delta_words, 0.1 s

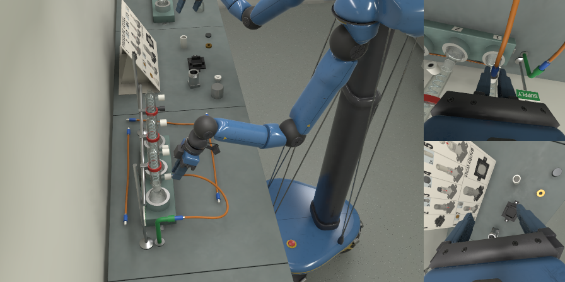R -103 1130 2045, -38 92 6, 73 26 64, 94. L -104 1218 1091, -43 90 -6, 13 0 -99, 20. Base. Camera 2213, 1 70 72, 100 -1 0

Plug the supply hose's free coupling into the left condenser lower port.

R left 1 down 1 L left 1 tipaway 0 open 7 B500500500
